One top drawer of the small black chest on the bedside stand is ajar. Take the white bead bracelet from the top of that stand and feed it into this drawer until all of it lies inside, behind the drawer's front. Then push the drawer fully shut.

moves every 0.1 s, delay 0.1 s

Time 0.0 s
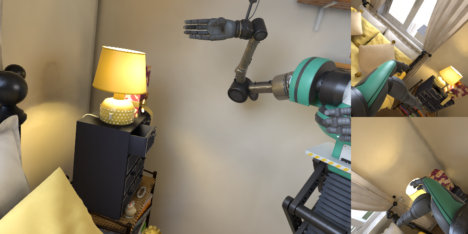C515 R517480485425516436436505577096t515488623i521606624m504606625r487607622l472604602e582536549 L592520384441533573577497564096t515512623i521394624m504394625r487393622l472396602e697567359

hold
Rm500498500
Ri498500500m500481499r500489501l500498501
Ri496500500m500456485r500458494l502476507
Ri495500500m502445462r502437467l506446496
Rm502460456r503450448l507439468
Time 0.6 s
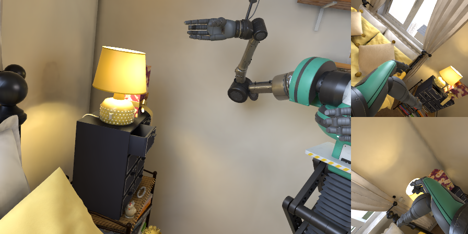C515 R517480485425516436436505577085t515488623i518605624m504572617r487576620l473589608e582536549 L592520384441533573577497564096t515512623i521394624m504394625r487393622l472396602e697567359

Ri498500500l505462455
Rl501489465
Rm500499494l500500486
Rm500500495r500501495l501500495
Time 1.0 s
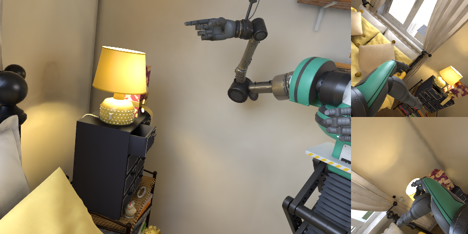C515 R517480485425516436436505577071t515488623i515605624m506543579r490539571l478538564e582536549 L592520384441533573577497564096t515512623i521394624m504394625r487393622l472396602e697567359

R500503500l501501497e496510492 L500503500e508495492
R499511500l500501497e488529478 L499511499e518490481
R498521499500500499500l500501499e482547464 L499520499e523491475
R498526498e480554456 L499526499e522495476
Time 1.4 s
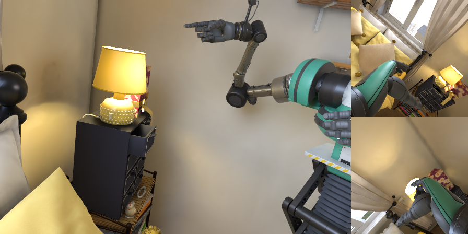C515 R516483485425516436436505577072t515488623i515606624m506544574r490540566l479539560e580541546 L592523384441533573577497564096t515512623i521394624m504394625r487393622l472396602e701565356

R499525498e480552452 L500525499e517497480
R500520500e480545451 L500519500e512499482
R502511501e480532451 L502510501e508495484
R503502501e486517461 Le506491490
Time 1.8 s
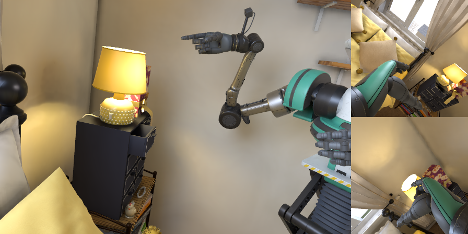C515 R516493485425517436436505577072t515488623i515606624m506544574r490541566l479539560e572562527 L591533384441533573577497564096t515512623i521394624m504394625r487393622l472396602e708564348

R502498501e495506479 L502498500
Re501502494
R500501502500500500500
hold
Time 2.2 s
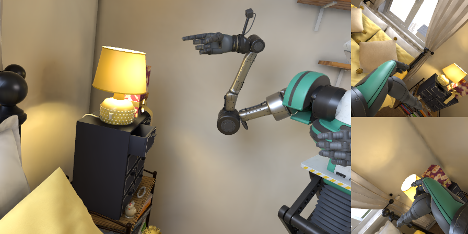C515 R517493485425516437436505577072t515488623i515606624m506544574r490541566l479539560e568566517 L592532384441533574577497563096t515512623i521394624m504394625r487393622l472396602e710561345

R499504501501500500500t500505501i500496501 L499500500
R500510505504499499500t500510502i500490502
R500519511507498498500t500511501i500488501
R499529518511497498500t500513500i500487500
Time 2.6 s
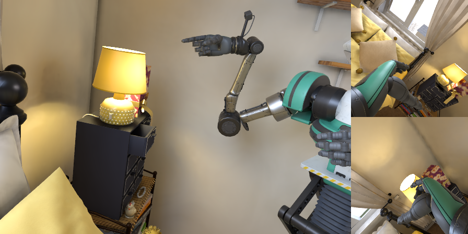C515 R517497487426521436435502576058t515497625i515596626m506544574r490541566l479539560e571570517 L592532384441533574577497563096t515512623i521394624m504394625r487393622l472396602e710561345

R498539522515497497500t500510500i500489500
R498545525518497496500t500511500i500488500
R498548525518496496500t500512500i500488500e541529510
R497549524518496496500t500511500i500488500
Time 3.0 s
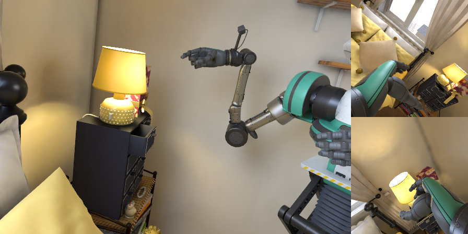C515 R516515497430538440431488572036t515511625i516580625m506544574r490541566l479539560e585582520 L592532384441533574577497563096t515512623i521394624m504394625r487393622l472396602e710561345

R497550523518496496500t500510500i500495500 L500500500
R498550523519497496500t500503500
R498552522518497496500t500506499i500490499m500500499r500500499l500500499
R497552521516497496500t500499500i500498500m501500500r500499500
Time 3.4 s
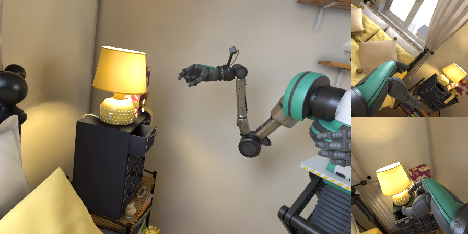C515 R515533506435555447427476564025t515519625i516575626m506543574r490541566l479539560e599589522 L592532384441533574577497563096t515512623i521394624m504394625r487393622l472396602e709561345

R496552520514497496500t500505499i500495499e545509503
R497552519513497497500t500501500i500503500m500500501e544506503
R497553519513498497500t500501500e541504502
R497554517513498497500r500501500e537501503
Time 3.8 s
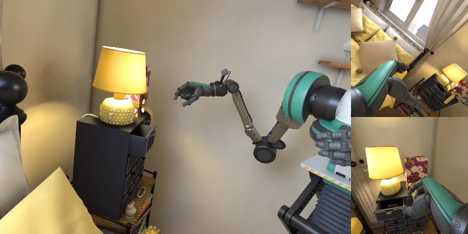C515 R514555514440567457423468555020t515522624i516571625m506543574r490540566l479539559e618593523 L592532384441533574577497563096t515512623i521394624m504394625r487393622l472396602e709561345

R496553516512497497500l500500501e536493514
R496553516512497497500i499500500e533489519
R496554516512498497500e529485523
R496555515512498498500e522488518
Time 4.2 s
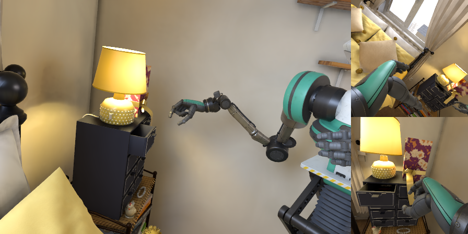C515 R513578521445577467420462546021t515522624i515572625m506543574r490540566l479539560e632592528 L592532384441533574577497563096t515512623i521394624m504394625r487393622l472396602e709561345

R496554514513497498500
R496554514513497497500
R495554513513498497500
R496555513512498497500
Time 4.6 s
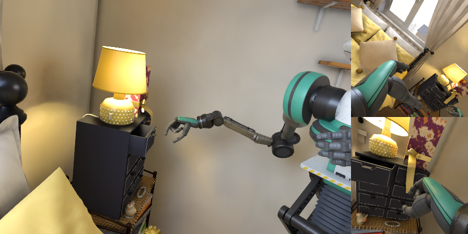C515 R512601528449584480417458536021t515521624i515572625m506543574r490541566l479539560e639588533 L592532384441533574577497563096t515512623i521394624m504394625r487393622l472396602e709561345

R496555513512498497500
R495554513512498497500
R493554510512498498500
R492555508512497498500
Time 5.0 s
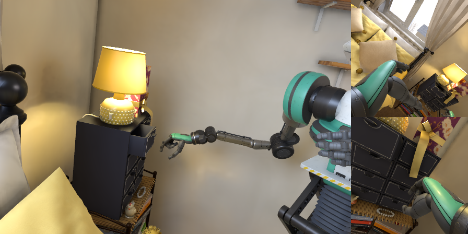C515 R510626534453588494414456525021t515521624i515572625m506543574r490541566l479539560e637589531 L592532384441533574577497563096t515512623i521394624m504394625r487393622l472396602e709561345

R490556504511497497500
R487555501511498497500
R485551496508499498500
R485544492
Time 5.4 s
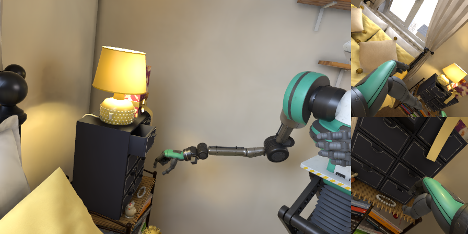C515 R506646535456590505412456516021t515521624i515572625m506543574r490541566l479539560e631592527 L592532384441533573577497564096t515512623i521394624m504394625r487393622l472396602e709561345

R486534490502500500500
R490521492
R494511495500500500500
hold
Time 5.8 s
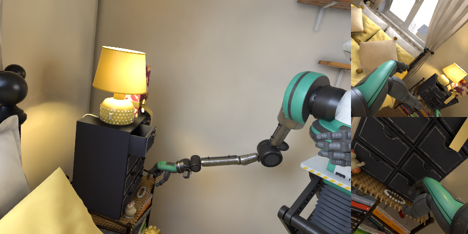C515 R500659532456590507411456514021t515521624i515572625m506543574r490541566l479539560e621596519 L592533384441533574577497563096t515512623i521394624m504394625r487393622l472396602e709561345

R499501500
hold
hold
hold
R497505500
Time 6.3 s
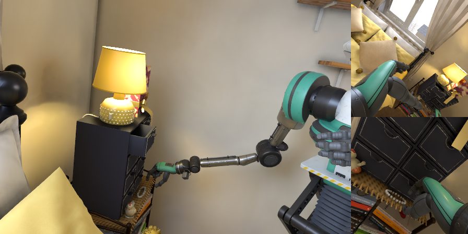C515 R500660532457590507411456514021t515521624i515572625m506543574r490541566l479539560e620596518 L592532384441533574577497563096t515512623i521394624m504394625r487393622l472396602e709561345

R494511500
R492516499500501500500
R492518499
R493517500
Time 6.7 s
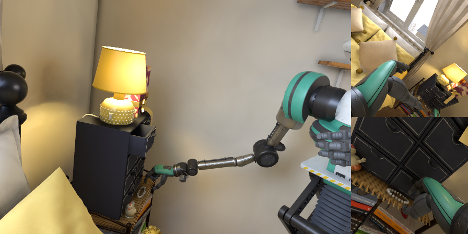C515 R498664532457590507411456515021t515521624i515572625m506543574r490541566l479539560e616596517 L592532384441533574577497563096t515512623i521394624m504394625r487393622l472396602e709561345

R495514501
R498512500
R499512499
R500511500
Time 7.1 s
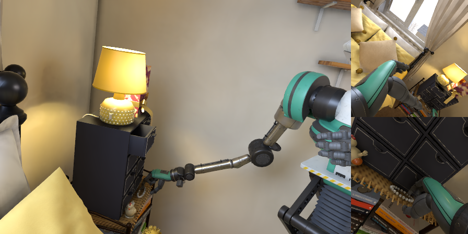C515 R496670532457590507411456515021t515521624i515572625m506543574r490541566l479539560e610595515 L592532384441533574577497563096t515512623i521394624m504394625r487393622l472396602e709561345

R500509500
hold
R500502500
hold
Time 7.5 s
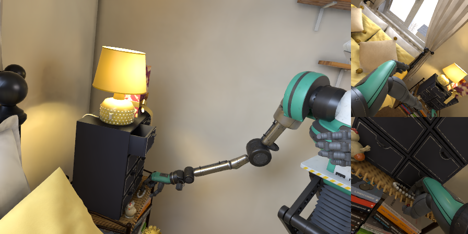C515 R496674532457590507411456515021t515521624i515572625m506543574r490541566l479539560e607595514 L592532384441533574577497563096t515512623i521394624m504394625r487393622l472396602e709561345

hold
R500499500t500503500i500498500
R500498501t500505500i500496500
Ri500496500
R499499500t500504500i500496500
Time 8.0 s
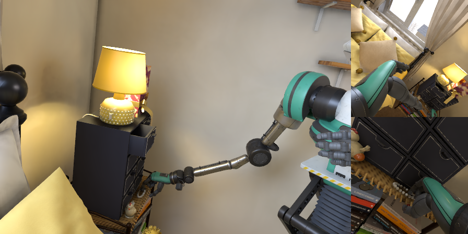C515 R496673532457590507411456515018t515524624i515571625m506543574r490541566l479539560e607595514 L592533384441533574577497563096t515512623i521394624m504394625r487393622l472396602e709561345

R499499500t500504500i500496500
Rt500504500i500495500
R500499500t500504500i500495500
R500498500t499504500i500495500
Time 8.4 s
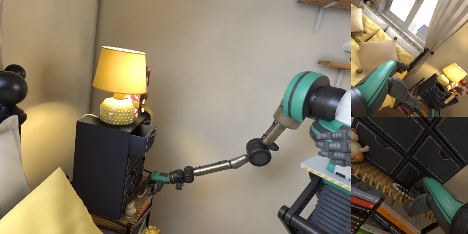C515 R496673532457590507411456515011t515529624i515566625m506543574r490541566l479539560e607595514 L592532384441533574577497563096t515512623i521394624m504394625r487393622l472396602e709561345

Rt499504500i500495500
R500499500t500504500i501495500
Rt500504500i500495500
Rt500504500i500495500
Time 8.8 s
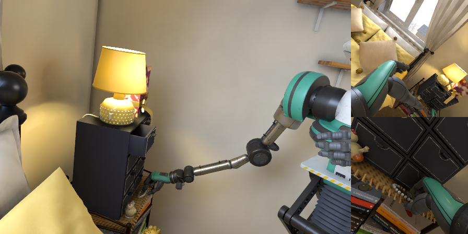C515 R496673532457590507411456515003t515534624i516560626m506543574r490541566l479539560e607595514 L592532384441533574577497563096t515512623i521394624m504394625r487393622l472396602e709561345

Rt500504500i501494500
Rt500501500
Rt500504498i501494497m500500499r500500499l500500499
R500500500t501509497i501490496m500500497r500500497l501500497
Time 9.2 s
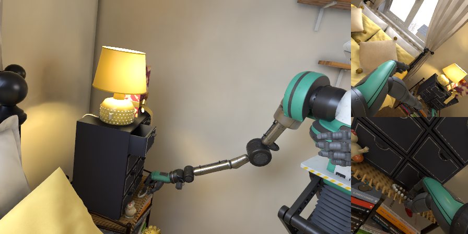C515 R496672532456590507412456515000t515536625i516557627m506543574r490541566l479539560e607595514 L592532384441533574577497563096t515512623i521394624m504394625r487393622l472396602e709561345

R500495500t501512496i502488495
R500489500m500500497r500500497l501501497
R499483500m500500497r500500497l501500497
R498481500m500500497
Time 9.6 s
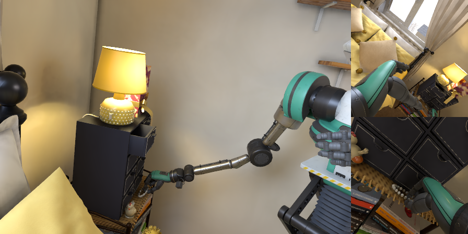C515 R495671532457590507411456515000t515537624i516556625m506543571r490540563l479539557e609595514 L592533384441533574577497563096t515512623i521394624m504394625r487393622l472396602e709561345

R497483500m500500497r500500497l500500498
R498488500
R499493500t502511496m500500497r500500497l500500498
hold
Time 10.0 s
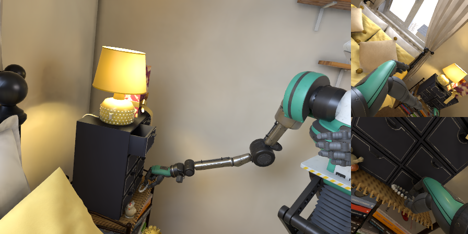C515 R495664532457590507411456515000t515537624i516556625m506544568r491540560l479540554e612595516 L592532384441533574577497563096t515512623i521394624m504394625r487393622l472396602e709561345

Rm500500497r499501498l500501498
hold
R501499500m500501498r500501499
R504493498502500499500
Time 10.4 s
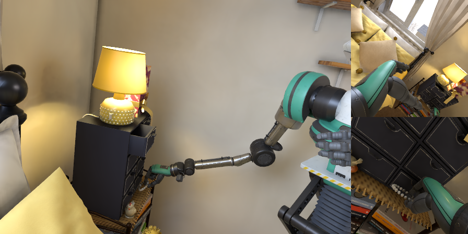C515 R495664532457590507411456515000t515538624i516556625m506544564r490541557l479540552e612595516 L592532384441533574577497563096t515512623i521394624m504394625r487393622l472396602e709561345

R509485495503500499500m500501498r500501499l500501499
R516473491505500498500
R522464488507500497500
R524456485508500497500t502510497r499501499
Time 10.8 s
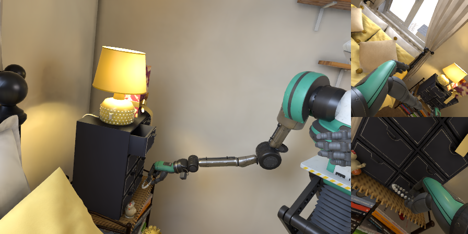C515 R499656529459590512410457513000t515538624i516556625m506545562r490542557l478541551e619597515 L592533384441533574577497563096t515512623i521394624m504394625r487393622l472396602e709561345

R523452485508500497500e531500495
R520449484509500496500e525496508
R517448484509500496500e517493522
R513447484509500496500e508492526
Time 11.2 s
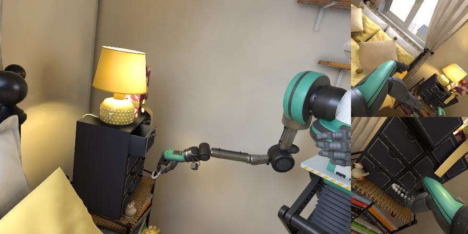C515 R508636523463590523408461508000t516537624i516556625m506545562r489542556l478542551e632597513 L592532384441533574577497563096t515512623i521394624m504394625r487393622l472396602e709561345

R510446484509500496500e499495518
R506445483509499496500
R503445483509499496500
R500444484509500496500
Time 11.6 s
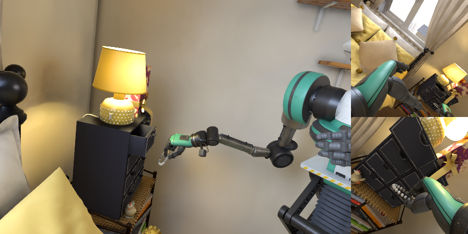C515 R512611517468588535406465502000t516537624i516556625m506545562r489542556l478542551e631595520 L592533384441533574577497563096t515512623i521394624m504394625r487393622l472396602e709561345

R499444485508500496500
R499444485508500496500
R500445485509500496500
R498445485509500496500e453492499
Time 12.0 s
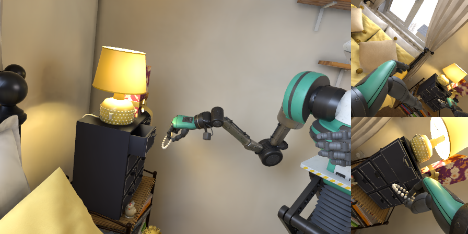C515 R512592512472585544405469499000t516537624i516556625m506545562r489542556l478542551e621595520 L592532384441533574577497563096t515512623i521394624m504394625r487393622l472396602e709561345

R495447484509500496500e448488498
R487455484509500496500
R478466484509500496500
R470478485509500496500
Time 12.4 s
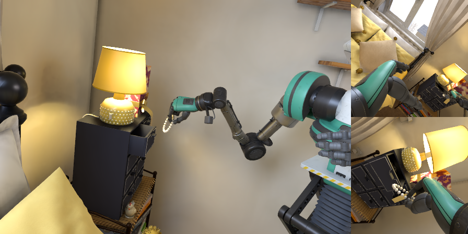C515 R507570505477579557403476495000t516537624i516556625m506545562r489542556l478542551e595589518 L592533384441533574577497564096t515512623i521394624m504394625r487393622l472396602e710561345

R467488486508500497500
R466498488507500498500
R467502490505500498500
R473504492503499499500
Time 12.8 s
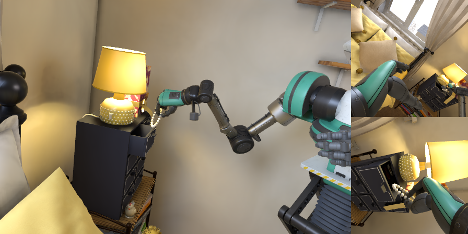C515 R496567501481574564402480493000t516537624i516556625m506545562r489542556l478542551e584584514 L592533384441533573577497564096t515512623i521394624m504394625r487393622l472396602e710561345

R482503495502499500500
R491502497
R496501499501500500500
R499500499500500500500
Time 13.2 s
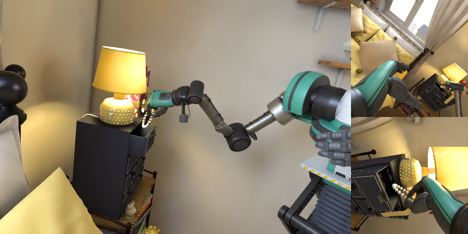C515 R489568499481572566402482492000t516537624i516556625m506545562r489542556l478542551e580581511 L592533384441533574577497563096t515512623i521394624m504394625r487393622l472396602e710561345

hold
hold
hold
R500503499504501497500
R499507497509502494500
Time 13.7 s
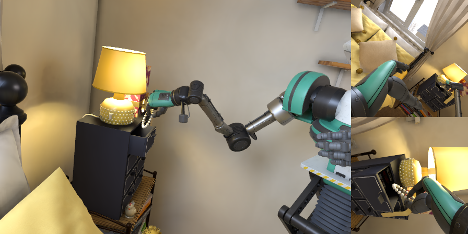C515 R489568499481572566402482492000t516537624i516556625m506545562r489542556l478542551e579581511 L592533384441533574577497563096t515512623i521394624m504394625r487393622l472396602e710561345

R498511494513502492500
R497512493515503491500
R497513494516503490500
R498512495515503491500
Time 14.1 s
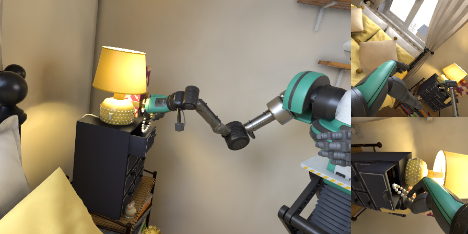C515 R488572497490562578400493493000t516537624i516556625m506545562r489542556l478542551e576578509 L592533384441533574577497563096t515512623i521394624m504394625r487393622l472396602e710561345

R499513496512503494500
R499514496508502497500
R499515496506502498500
R499513497505502499500
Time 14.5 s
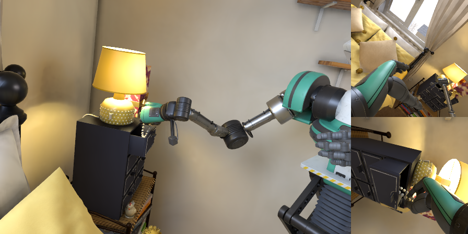C515 R488577496499548588400503497000t516537624i516556625m506545562r489542556l478542551e574577505 L592533384441533574577497563096t515512623i521394624m504394625r487393622l472396602e710561345

R500508498
hold
R500500500500500500500
hold
